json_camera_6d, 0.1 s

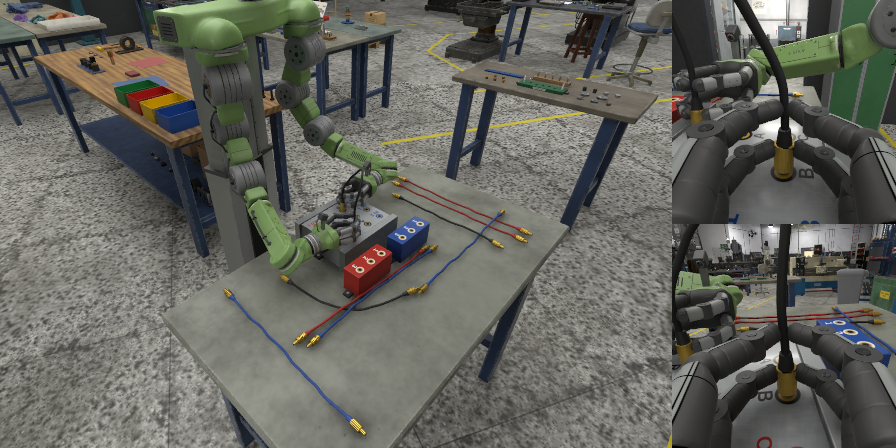R 55 -7 1212, 76 -40 52, 65 46 -61, 3, tips 19 -9 146, 18 10 146, -18 15 146, -18 -11 145. L 27 -85 1315, -65 45 -61, -76 -38 53, 2, tips 18 9 146, 18 -8 146, -18 -12 145, -18 14 145. Base. Camera 852, -1 -80 -60
{"right": {"position": [0.055, -0.007, 1.212], "rotation": [-0.004, -0.796, -0.606, 0.652, 0.457, -0.605], "gripper": 0.003, "thumb": [0.019, -0.009, 0.146], "index": [0.018, 0.010, 0.146], "middle": [-0.018, 0.015, 0.146], "ring": [-0.018, -0.011, 0.145]}, "left": {"position": [0.027, -0.085, 1.315], "rotation": [-0.008, -0.807, -0.590, -0.759, -0.379, 0.530], "gripper": 0.002, "thumb": [0.018, 0.009, 0.146], "index": [0.018, -0.008, 0.146], "middle": [-0.018, -0.012, 0.145], "ring": [-0.018, 0.014, 0.145]}, "base": [0.000, 0.000, 0.000]}

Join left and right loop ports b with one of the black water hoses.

{"right": {"position": [0.055, -0.005, 1.214], "rotation": [0.004, -0.796, -0.605, 0.653, 0.461, -0.602], "gripper": 0.000, "thumb": [0.019, 0.036, 0.108], "index": [0.018, -0.047, 0.087], "middle": [-0.018, -0.040, 0.094], "ring": [-0.018, 0.041, 0.092]}, "left": {"position": [0.026, -0.083, 1.317], "rotation": [-0.007, -0.802, -0.597, -0.757, -0.386, 0.527], "gripper": 0.000, "thumb": [0.018, -0.036, 0.108], "index": [0.018, 0.046, 0.088], "middle": [-0.018, 0.043, 0.091], "ring": [-0.018, -0.041, 0.093]}, "base": [0.000, 0.000, 0.000]}
